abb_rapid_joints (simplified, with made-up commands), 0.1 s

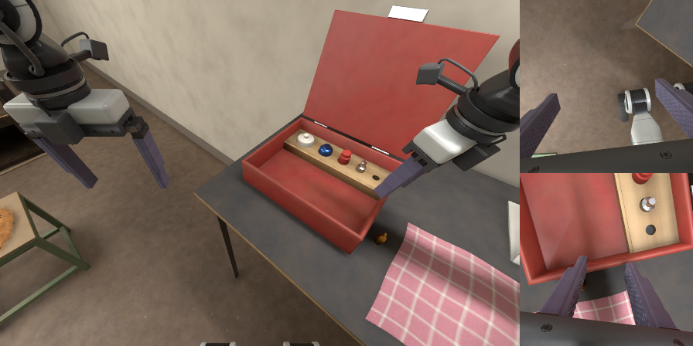R joints 72 64 -54 123 88 -102 28, 409 -269 120, 17 8 -98, 46 -89 1, 50. L joints 119 56 -104 114 -72 93 -124, 400 251 149, 0 0 -100, 0 -100 0, 128. Torso joints 278. Head 0 48. Camera 149 0 445, 67 0 -74, 0 -100 0
T_ROB_R: MoveAbsJ [71.5,64.0,-53.5,122.7,88.2,-101.9,28.0], v10, fine, tool0;
T_ROB_R: g_MoveTo 50.3;
T_ROB_L: MoveAbsJ [118.6,56.4,-104.3,114.0,-71.8,92.6,-123.9], v10, fine, tool0;
T_ROB_L: g_MoveTo 128.0;
Set_torso [277.6];
Set_head [-0.1,47.9];

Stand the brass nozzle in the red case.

T_ROB_R: MoveAbsJ [68.4,69.7,-51.9,130.0,91.8,-99.0,21.3], v300, fine, tool0;
T_ROB_L: MoveAbsJ [118.6,56.4,-104.4,114.1,-71.9,92.6,-123.8], v10, fine, tool0;
